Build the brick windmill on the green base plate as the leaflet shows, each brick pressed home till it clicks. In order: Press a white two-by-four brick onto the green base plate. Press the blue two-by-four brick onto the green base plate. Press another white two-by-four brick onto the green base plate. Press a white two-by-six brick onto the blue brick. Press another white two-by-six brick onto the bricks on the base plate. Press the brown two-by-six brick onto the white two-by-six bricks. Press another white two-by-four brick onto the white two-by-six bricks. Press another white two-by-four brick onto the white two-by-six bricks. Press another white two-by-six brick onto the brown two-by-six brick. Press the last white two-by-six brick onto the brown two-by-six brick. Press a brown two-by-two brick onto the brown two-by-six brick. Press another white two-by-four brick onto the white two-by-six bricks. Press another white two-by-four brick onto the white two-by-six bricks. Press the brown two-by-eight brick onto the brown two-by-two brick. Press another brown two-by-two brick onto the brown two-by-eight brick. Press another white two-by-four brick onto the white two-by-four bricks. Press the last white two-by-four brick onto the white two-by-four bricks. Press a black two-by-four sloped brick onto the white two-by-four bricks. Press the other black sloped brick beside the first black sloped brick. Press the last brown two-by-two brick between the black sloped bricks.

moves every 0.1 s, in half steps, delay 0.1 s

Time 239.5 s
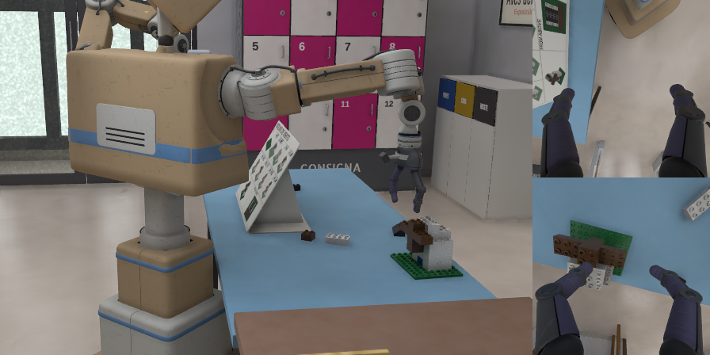C514 R590619657501600500456500590077t500453646i500547646e572531608 L434584739500600501409500458126t500575646i500427647e381499744

R411544562501450502500
R411544562501450502500
R411544562501450502500
R414544562501450502500e480516579
R422540556500454500500
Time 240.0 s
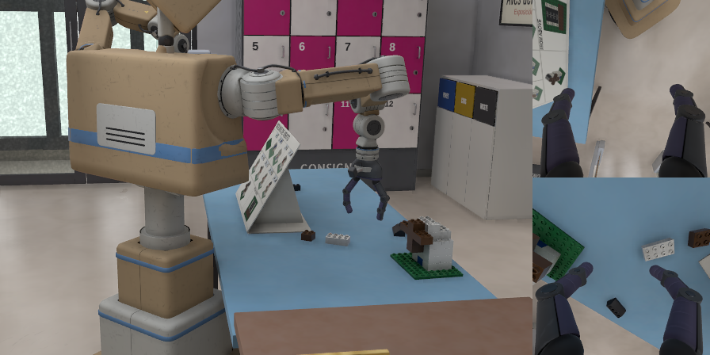C514 R567632674500600500420500560077t500453646i500547646e570536625 L434584739500600501409500458126t500575646i500427647e381499744

R429536549500458500500
R450524536501470502500
R468514521501482502500
R483506510
R494500502502498499500
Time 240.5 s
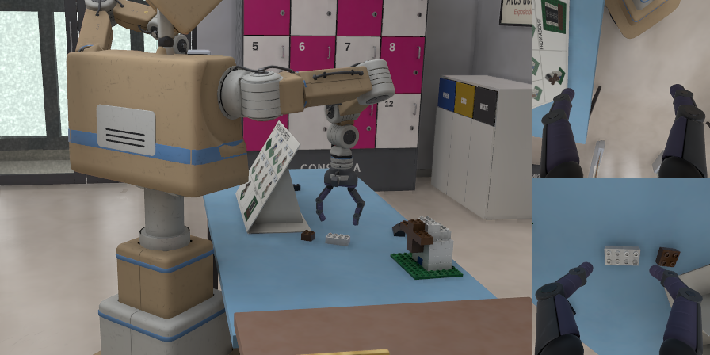C514 R553640685500600500406500535077t500453646i500547646e564540640 L434584739500600500409500458126t500575646i500427647e381499744

hold
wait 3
R500498497
hold
R500498497
hold
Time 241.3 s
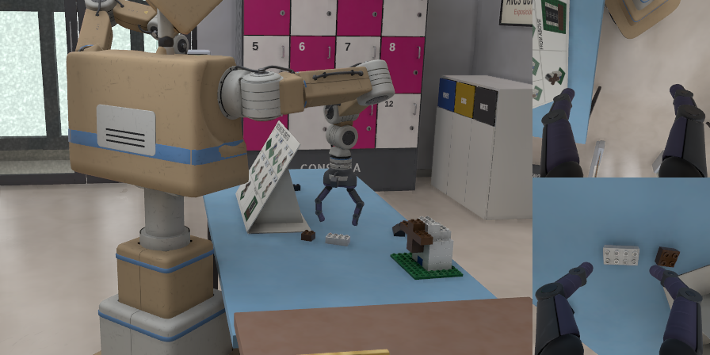C514 R554640685500600500406500534077t500453646i500547646e564540641 L434584739500600500409500458126t500575646i500427647e380499744

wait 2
R499522498 Le507492507
R499544498
R497548500
R499542498
R499524498
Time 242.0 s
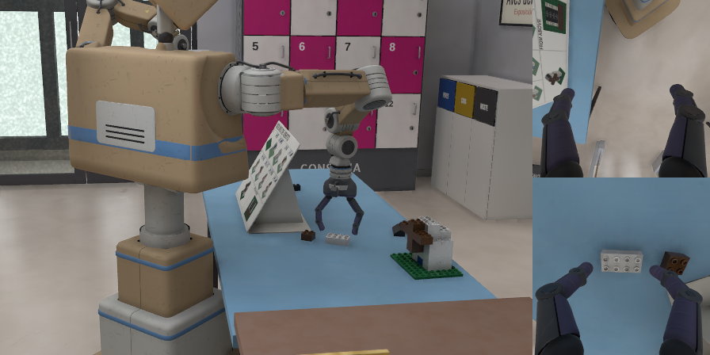C514 R553648685500600500406500534077t500453646i500547646e563545643 L434584739500600500409500458126t500575646i500427647e381498745

R499514498
hold
hold
hold
Rt500504500i500494501
hold
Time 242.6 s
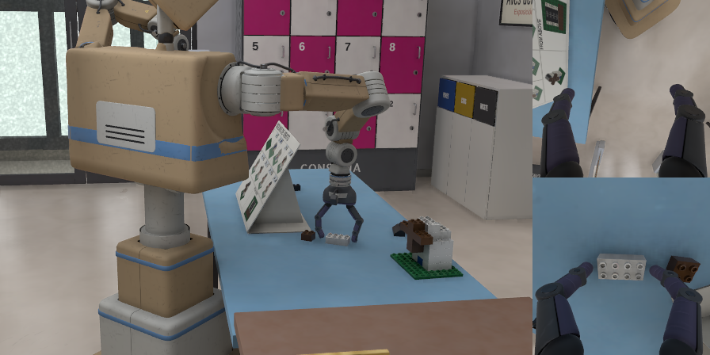C514 R554652685500600500406500534077t500453646i500547646e563548643 L434584739500600500409500458126t500575646i500427647e381498745

Ri500495500
Rt500504500i500495500
Rt500504500i500495500
Rt500504500i500495500
Rt500505500i500495500
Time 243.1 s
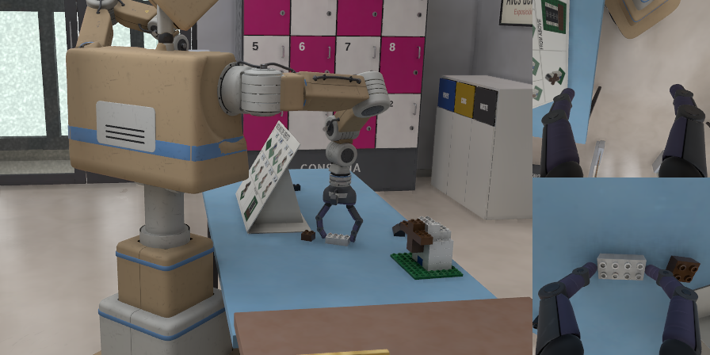C514 R554652685500600500406500534062t500460646i500538647e563548643 L434584739500600500409500458126t500575646i500427647e381498745

Rt500501500i500498500
Rt500514498i500479496
Rt500527493i500461487
Rt500536487i500450477
Ri500451478
R498488497t500537487i500449477
R499470496
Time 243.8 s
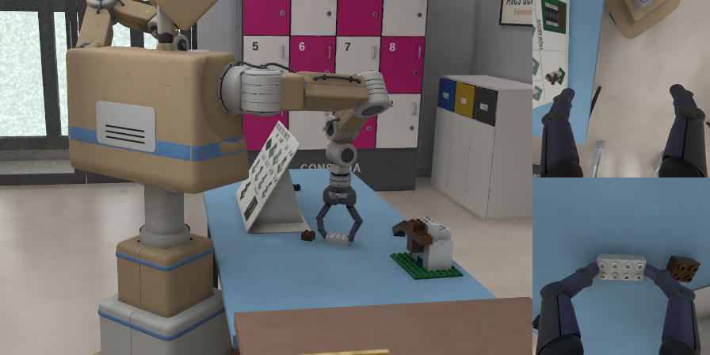C514 R554651685500600500406500534056t500463646i500536646e563547643 L434584739500600500409500458126t500575646i500427647e381498745

R509448491500502500500
R523426484500510500500
R542420472500520500500
R559422459500530500500
R569428452498536501500e518458443
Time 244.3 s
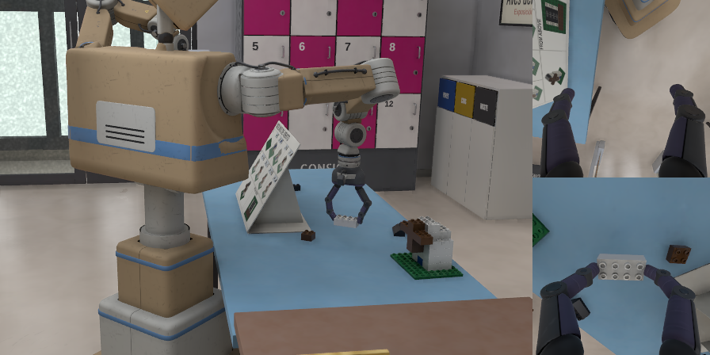C514 R561635680501600501410500544056t500463646i500536646e566539636 L434584739500600500409500458126t500575646i500427647e381498745

R572432450498540501500
R577436449500542500500
R577442446500542500500
R582452443499542498500
R586464442499542498500
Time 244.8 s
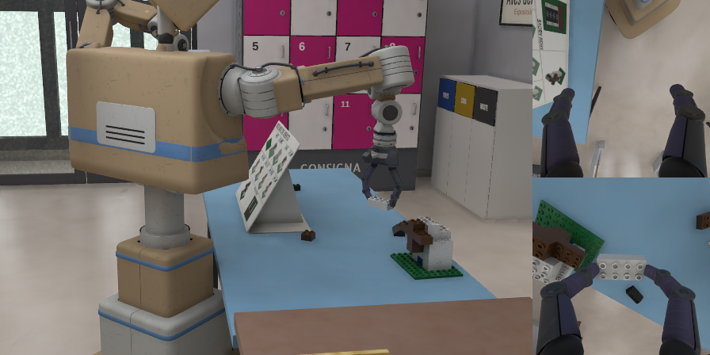C514 R581619666500600501434499575056t500463646i500536646e571530618 L434584739500600500409500458126t500575646i500427647e381498745

R588478441499542498500
R591488439499544498500e501500492
R586496442499540498500e500502507
R580496447499536498500
R563498457499530498500
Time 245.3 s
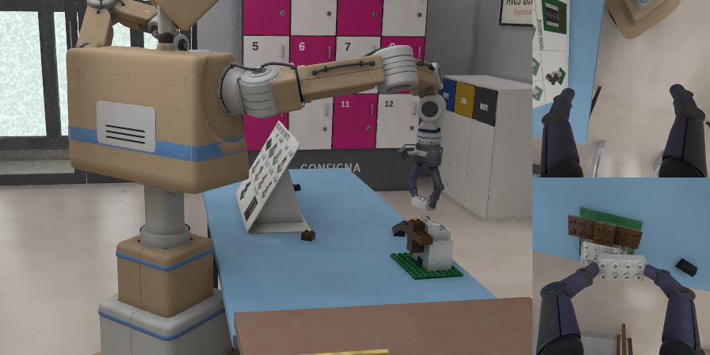C514 R608615649499600500470499595056t500463646i500536646e571530612 L434584739500600500409500458126t500575646i500427647e381498745

R542498469499520498500
R524496482499512498500
hold
hold
hold
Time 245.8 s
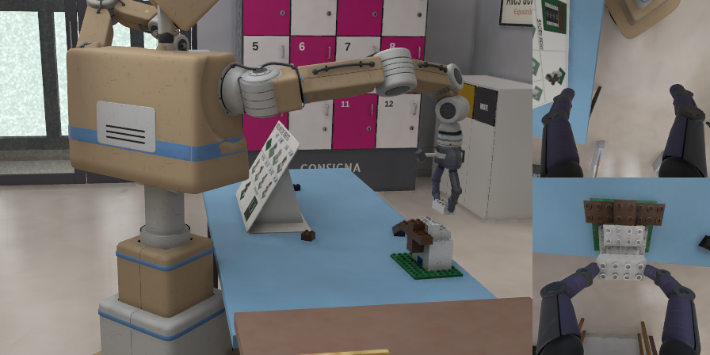C514 R615615645499600500480500598056t500463646i500536646e571532615 L434584739500600500409500458126t500575646i500427647e381498745

hold
hold
R493496500
hold
hold
hold
